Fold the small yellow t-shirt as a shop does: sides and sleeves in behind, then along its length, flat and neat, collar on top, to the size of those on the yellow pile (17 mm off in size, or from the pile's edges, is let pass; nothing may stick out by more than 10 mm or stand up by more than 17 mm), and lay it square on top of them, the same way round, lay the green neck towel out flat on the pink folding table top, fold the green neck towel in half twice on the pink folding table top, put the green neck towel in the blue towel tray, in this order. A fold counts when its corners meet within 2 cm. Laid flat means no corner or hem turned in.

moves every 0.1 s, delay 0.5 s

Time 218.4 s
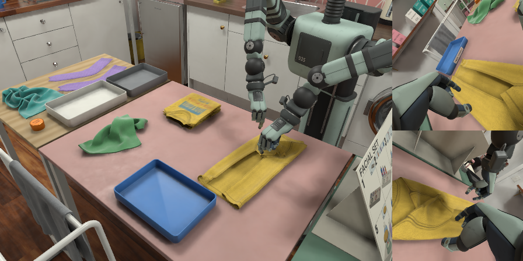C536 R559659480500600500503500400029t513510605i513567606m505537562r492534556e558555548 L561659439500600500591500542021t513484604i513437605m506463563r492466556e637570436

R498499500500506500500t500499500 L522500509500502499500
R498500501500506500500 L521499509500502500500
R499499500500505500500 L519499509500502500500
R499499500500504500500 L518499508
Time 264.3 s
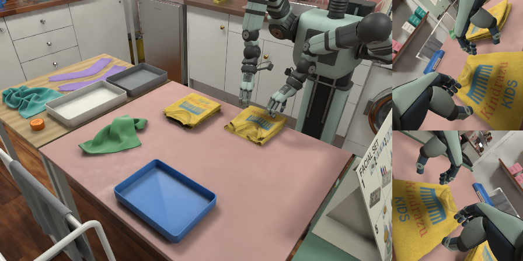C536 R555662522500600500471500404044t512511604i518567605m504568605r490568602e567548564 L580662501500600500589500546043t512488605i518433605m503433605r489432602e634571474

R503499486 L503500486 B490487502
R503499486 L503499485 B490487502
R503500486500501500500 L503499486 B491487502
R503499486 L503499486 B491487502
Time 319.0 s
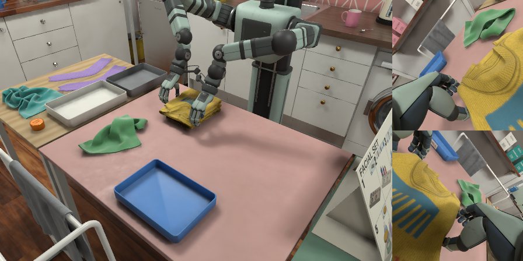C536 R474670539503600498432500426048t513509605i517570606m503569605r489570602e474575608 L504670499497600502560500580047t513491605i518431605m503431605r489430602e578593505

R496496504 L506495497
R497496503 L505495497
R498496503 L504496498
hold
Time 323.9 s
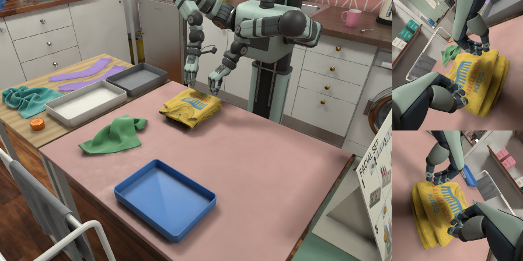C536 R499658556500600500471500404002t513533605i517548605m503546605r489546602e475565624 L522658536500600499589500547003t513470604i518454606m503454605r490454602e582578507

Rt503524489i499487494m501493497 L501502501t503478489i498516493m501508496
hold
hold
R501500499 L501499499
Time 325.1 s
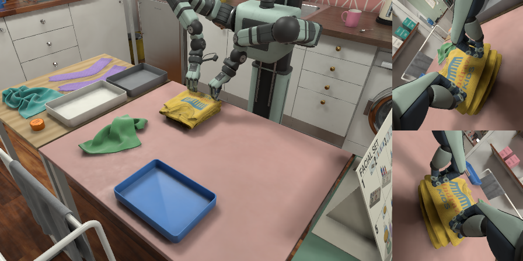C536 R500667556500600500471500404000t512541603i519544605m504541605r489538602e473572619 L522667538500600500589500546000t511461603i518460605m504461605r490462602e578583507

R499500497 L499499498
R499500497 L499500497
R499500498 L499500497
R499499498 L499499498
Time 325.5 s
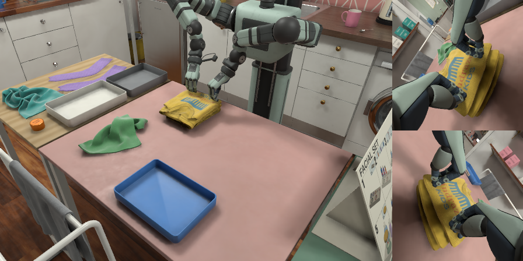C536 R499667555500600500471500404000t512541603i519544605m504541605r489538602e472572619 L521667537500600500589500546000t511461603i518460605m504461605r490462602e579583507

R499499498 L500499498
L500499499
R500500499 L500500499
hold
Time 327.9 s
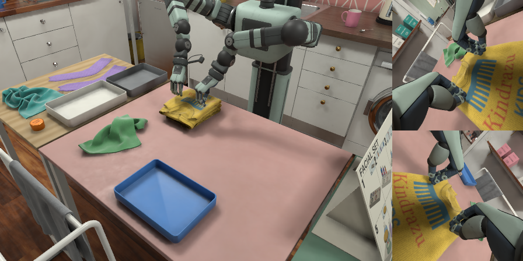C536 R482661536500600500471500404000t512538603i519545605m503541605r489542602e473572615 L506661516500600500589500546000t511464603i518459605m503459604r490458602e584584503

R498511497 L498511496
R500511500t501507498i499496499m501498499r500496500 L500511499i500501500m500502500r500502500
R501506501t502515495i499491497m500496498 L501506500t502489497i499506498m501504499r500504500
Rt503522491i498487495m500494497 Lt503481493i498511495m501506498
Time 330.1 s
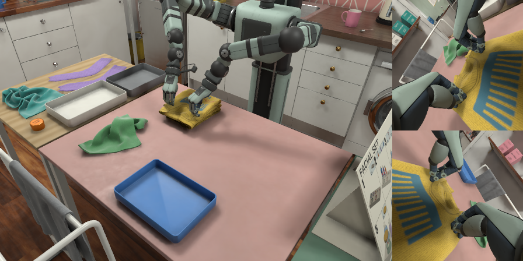C536 R476668529500600499471500404000t510542603i515546606m502541605r489538602e472578609 L501668509500600499589500546000t510460603i517462604m502460606r490462602e582590503

L500500499
R500500499 L499499498
hold
hold
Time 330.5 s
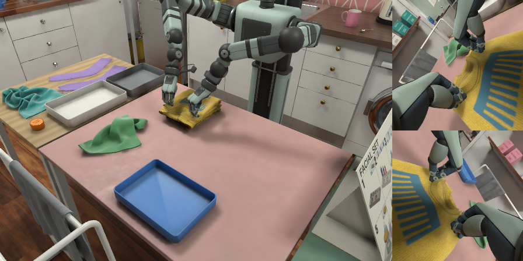C536 R475668528500600499471499404000t510542603i515546606m502541605r489538602e473578609 L500668508500600499589500546000t510460603i517462604m502460606r490462602e582590503

R501499500
hold
hold
hold
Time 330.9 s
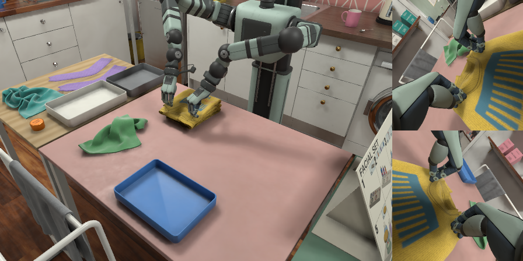C536 R475668527500600499471499404000t511542603i515546606m502541605r489538602e473578608 L499668507500600499589500546000t510460603i517462604m502460606r490462602e582590503

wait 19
L501500500
hold
R501500500
L501500500
R500500500
R500500500 L501501500
R500500500 L500500499
R500500499
R499500498 L499499498
R499500497 L498500497
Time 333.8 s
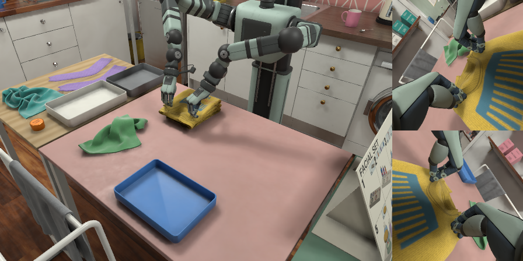C536 R475668527500600499471499404000t511542603i515546606m502541605r489538602e473578608 L499668507500600499589500546000t510460603i517462604m502460606r490462602e582590503

R498500497 L498500497501500500500
R498500497 L498500498e499507499
R498499497 L499499497e499506499
R499499497 L499499497
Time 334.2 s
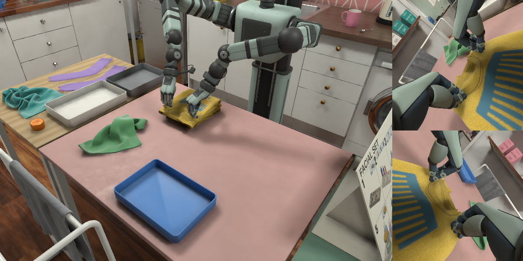C536 R474668526500600499471499404000t511542603i515546606m502541605r489538602e473579608 L499668506500600499589500546000t510460603i517462604m502460606r490462602e581590503

hold
hold
hold
hold
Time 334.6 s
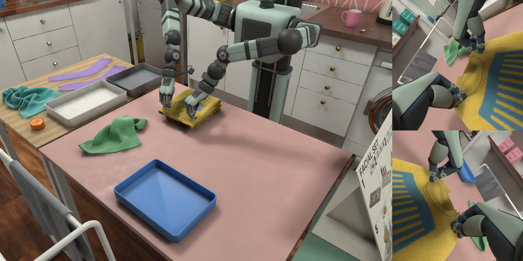C536 R473668525500600500471500404000t511542603i515546606m502541605r489538602e473579607 L497668505500600500589500546000t510460603i517462604m502460606r490462602e581592503

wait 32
L501500500
R501500501
R501501501 L501501501
R501502500 L501501501
L501501500
R501501501 L501501500
hold
hold
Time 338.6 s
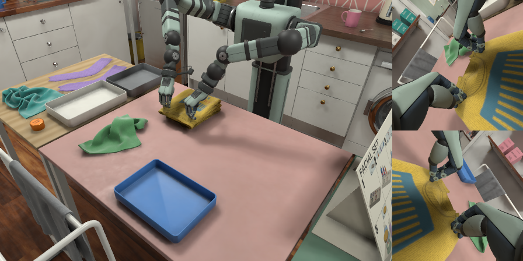C536 R473668524500600499471499404000t511542603i515546606m502541605r489538602e473579606 L497668504500600500589500546000t510460603i517462604m502460606r490462602e581592503

R500501500
L500500500
R500501499 L500500499
L500500499
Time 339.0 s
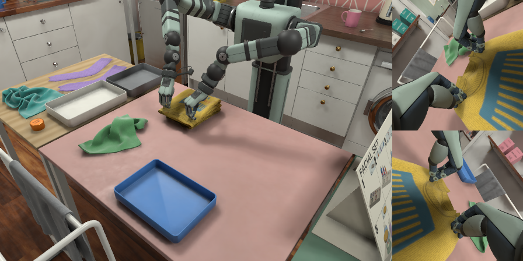C536 R472669524500600499471499404000t511542603i515546606m502541605r489538602e473579606 L497669504500600500589500546000t510460603i517462604m502460606r490462602e581592503

R499500499 L499500498
R499500498
R499501498 L499500499
R499500498 L499500498
hold
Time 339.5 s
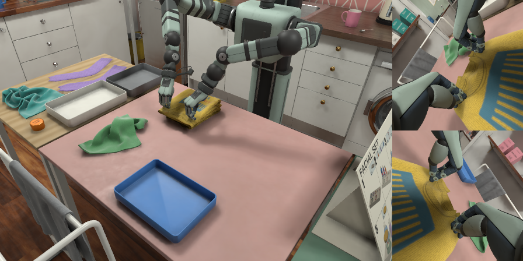C536 R472669524500600499471499404000t511542603i515546606m502541605r489538602e473580606 L497669504500600500589500546000t510460603i517462604m502460606r490462602e581592503

R500501499 L500500499
R500501499
R500500499 L500500499
hold
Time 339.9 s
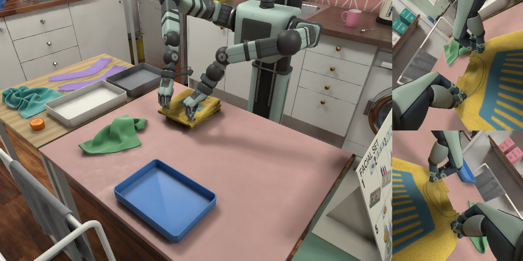C536 R472669523500600499471499404000t511542603i515546606m502541605r489538602e473580605 L496669503500600500589500546000t510460603i517462604m502460606r490462602e580593503

hold
hold
R500495500 L501494500
R500489500 L501489500
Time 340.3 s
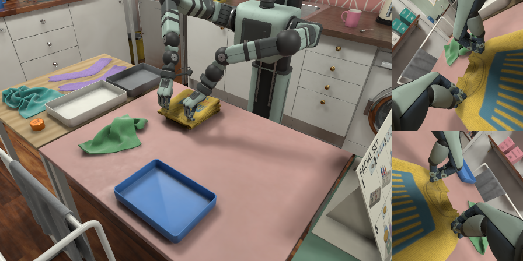C536 R471669523500600499471499404000t511542603i515546606m502541605r489538602e473580605 L496669503500600500589500546000t510460603i517462604m502460606r490462602e580593503

R501485501 L502485501
R502483502 L503483502
R502482505t504511494i502488495m501496497r500502500 L505482501499499500500t504488495i499507497m502505497r500498500
R501481507500501500500t503501499i502492498m501499499r500504500 L507482502499499501500t503496499i500501499m502502498r500497500
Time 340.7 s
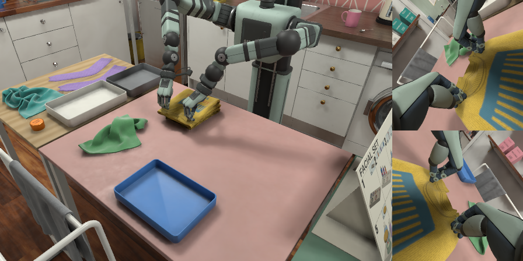C536 R471668523500600500471500404000t511542603i515546606m502541605r489538602e473580605 L496668503500600500589500546000t510460603i517462604m502460606r490462602e580592503

R500482509499502501500t502490501i502500499m501506500r500507500 L509481503499499501500t503506501i501491502m501495499r500492500
R501482511498502501500t501492501i501499500m500503501r500505500 L512482502499498501500t503503501i500496501m500499499r500496500
R500481513498502500500t500490501i501503500m500506501r500506500e498494517 L513481502500497502500t502506501i500492502m501496500r500495500
R499481514499503500500t500494501i501502500m500503501r500503500e498494517 L513481502500497502500t502503501i500494501m500499500r500499500
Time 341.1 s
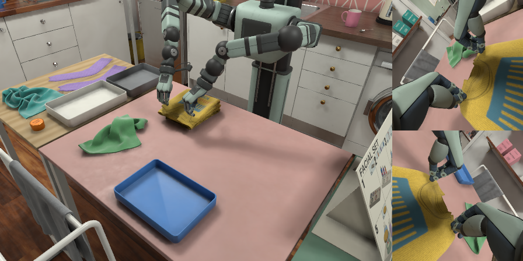C536 R471662523500600499471499404000t511542603i515546606m502541605r489538602e474577607 L496662503500600500589500546000t510460603i517462604m502460606r490462602e581589504

R499481513499503501500t500493501i500505500m500505500r500505500 L513482501499497501500t502506501i500493500m500496500r500496500
R498482512499503501500t500498500i500502500m500502500r500502500 L512482501t502501501i500497500m500499500r500499500
R497484512t501496501i499504500m500505500r500505500 L512483500499498500500t501504500i500493500m501496500r500496500e509494499
R497484511500502500500t501499500i499501500m500502500r500502500 L511484499500497501500t501501500i500498500m501499500r500499500
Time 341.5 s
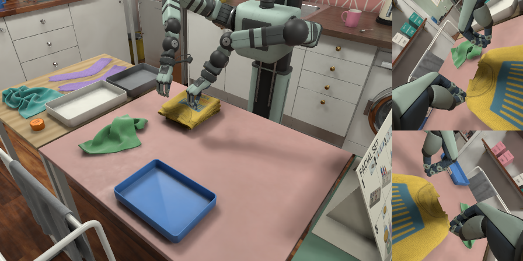C536 R471654527499600497469497405000t512536603i518546606m503544605r489544602e474572612 L500655503498600499587502549000t510463603i518459605m502456605r490456602e585584503

R497484511500503500500t501496501i500504500m500505500r500505500 L511485499500497501500t500504500i500496500m500496500r500496500
R498486510499503500500t500499500i500501500m500501500r500501500 L510486499499497500500t500501500i500500499m500499500r500499500
R498488509499502501500t500496500i500503500m500504500r500504500 L509488500500498500500t500504500i500496500m500496500r500496500
R497490508500502501500t500494500i500506500m500506500r500506500 L508490500500498500500t500507500i500493500m500494500r500493500
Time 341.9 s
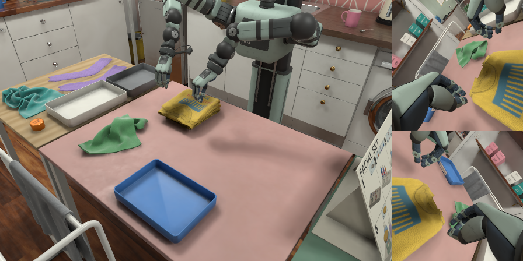C536 R469647533498600496465495407007t512530604i518549606m503548606r489549602e474568620 L505647504497600498586504552001t512468605i518454605m503454605r490453602e590578502

R499494504t500490500i500509500m500509500r500509500 L505495500t500510500i500490500m500490500r500491500
Rt500489500i500511500m500511500r500510500 L502498500t500511500i500489500m500489500r500489500
Rt500489500i500511500m500510500r500510500 Lt500512500i500489500m500488500r500490500
Lt500510500i500491500m500491500r500490500
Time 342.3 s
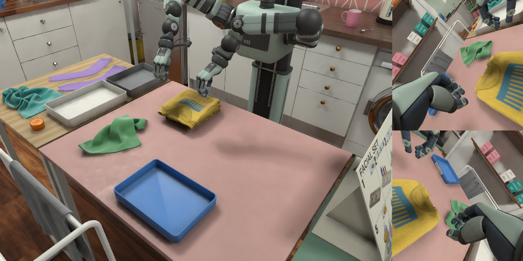C536 R468640537498600495461495408013t513527605i518552606m503552606r489553602e475566627 L509640503496600497583505555007t512471605i518451605m503451605r490450602e594575502

Li500494500m500494500
R504500502t500501500i500498500m501499500r500499500 L502500502t500499500i500501500m500502500r500501500
R508501504501499499500 L505502507500501500500t500498500i500502500m500502500r500502500
R512503507t500505500m500497500r500497500 L507504512501501499500t500495500i500503500
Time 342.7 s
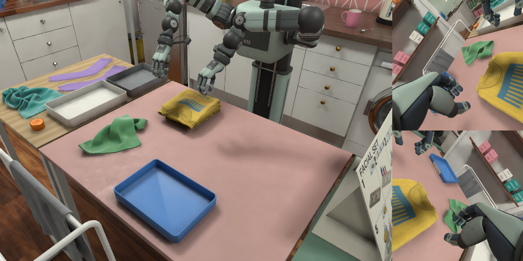C536 R467639539498600495460494408033t513517605i518562606m503562606r489562602e475565629 L510639503496600497582505557028t512481605i518440605m503440605r490440602e595574503

R515505509501499500500t500501500r500496500 L507505516501501499500t500499500i500501500m500501500r500503500
R517506510501499500500t500506499i500496499m500498499r500494500 L507506518501502499500t501494499i500503499m500502499r500506500
R519508510502498499500t500501500i500498500m500499500r500499500 L508507519501502499500t500499500i500501500m500501500r500501500
R520509510502498499500t500504500i500496500m500496500r500498500 L508509519501502499500t500496500i500504500m500504500r500502500
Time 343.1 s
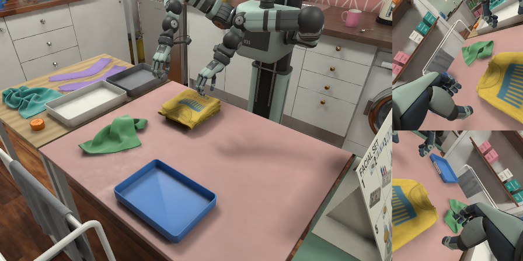C536 R468639539498600495460495408042t513512605i518566606m503567606r489567602e475565629 L511639504496600497582505556040t512487605i518434605m503434605r490434602e595574503

R520510510501498499500t500504500i500495500m500495500r500496500 L508511520501502499500t500497500i500504500m500504500r500504500
R520511510501498500500t500507500i500493500m500493500r500493500 L508512520501502499500t500494500i500507500m500507500e493505500
R520512511501498500500t500505500r500495500 L508512521500502499500t500496500i500505500m500508500r500505500e491506501
R520513510501498500500t500506500i500495500m500494500r500495500 L508513521500502499500t500494500i500506500r500505500e490505502
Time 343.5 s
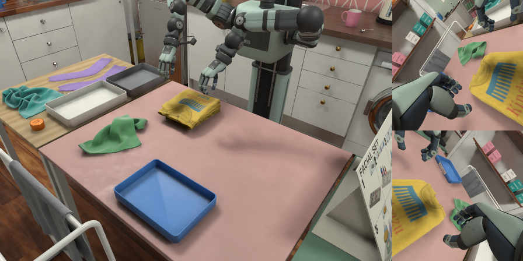C536 R475642544499600498462497407033t513517604i518562605m503564605r489561602e476564630 L514642512498600499584503554033t513482604i518437605m503437605r490439602e594573503

R521513510501498500500i500494500m500495500r500495500 L507513522501502499500t500496500m500505500r500505500e489505502
R522514510500497500500t500504500i500494500m500495500r500495500 L506514522500502500500i500505500m500505500r500505500
R522515509500497500500t500504500i500494500m500495500r500495500e496507493 L506515522500503500500t500496500i500504500m500505500r500505500
R521515509500497500500t500505500i500494500m500495500r500495500 L506516521500503500500t500496500i500504500m500505500r500505500
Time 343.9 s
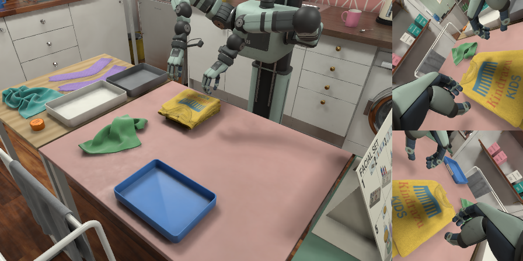C536 R484647548500600499465499406022t513522605i518556605m503557605r489556602e476565630 L517647521499600499586501552022t513478604i518443605m503443605r490443602e591574504

R518515507t500505500i500494500m500495500r500495500 L505516518500502500500t500496500i500505500m500505500r500505500
R513516505500498500500t500505500i500494500m500495500r500495500 L504516513500502500500t500496500i500505500m500505500r500505500
R508517503t500505500i500495500m500495500r500495500 L503516508t500496500i500505500m500505500r500505500
R504516502t500505500m500495500 L502516504t500495500i500505500m500504500r500505500
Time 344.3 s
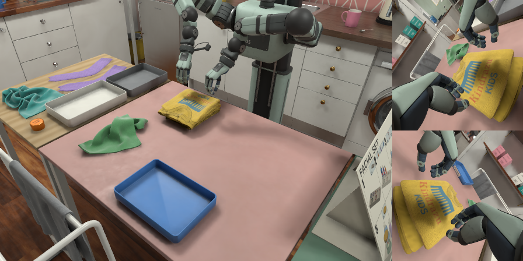C536 R491653552500600500468500405012t513526605i518551606m503552605r489551602e475565628 L519653529500600500587500549013t513474604i518448605m503449605r490448602e587576505

R502515501t500505498i500496498m500498499 L502515501t500495500i500504500
R502512501t501511496i499492497m500497498r501499500 L502512500t500495500i500503500
Rt502519491i498487494m500495497r501495500 L501506501t500493498i500505498m500503499r500504500
R501501500t503522489i498485493m501494497 L501501501t501485494i499511496m500506498r500504500
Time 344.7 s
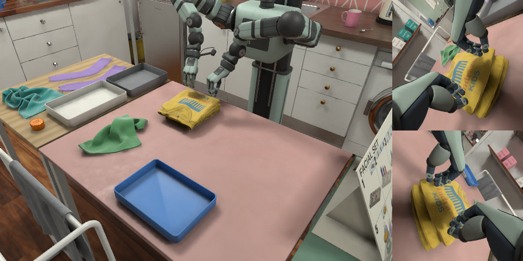C536 R498661555500600500472500404000t513533605i518544606m503545606r489545602e474569622 L521661536500600500589500546002t513469605i518454605m503456605r490455602e581580507

Rt503521490r500496500 Lt503477488i498515493m501508496
Rt503515493i496491496m501495498 Lt503478489
Rt503514493i497490495 Lt503480490
R502500500 L501501500
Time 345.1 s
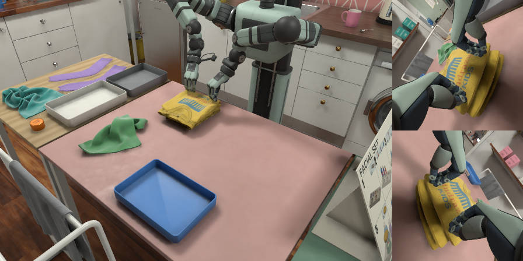C536 R498666555500600500471500404000t512537604i519542605m503542604r490542602e472572620 L521667536500600500589500546000t513465605i518457606m503458605r490459602e579583507

R502501500i499489494m500494497 L501502500i497513494m499506497
R501502500 L501502501
R501503501 L501502501
R501503501 L501502500
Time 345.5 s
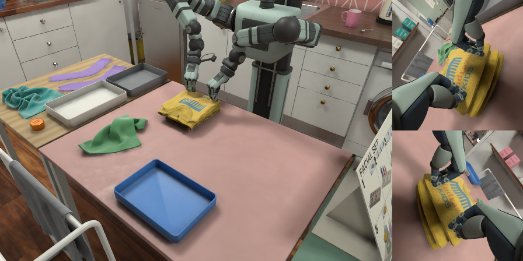C536 R498667555500600500472500404000t511542602i517539604m504542605r490538602e472573620 L521667536500600500589500546000t513461603i519458605m505460605r490462602e579583507

L501502500t503482491
hold
hold
hold
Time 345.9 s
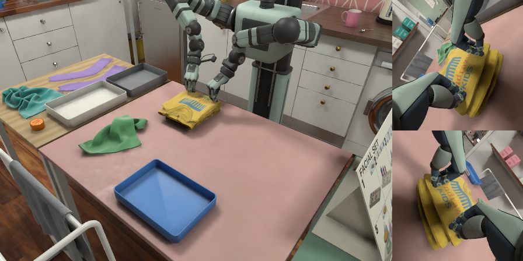C536 R498668555500600500472500404000t511542602i517538604m503542605r490538602e472573619 L521668537500600500589500546000t512461603i518458605m504461605r490462602e579584507

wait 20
L502500500
R501501500 L502501500
hold
L501501500
hold
L501501500
hold
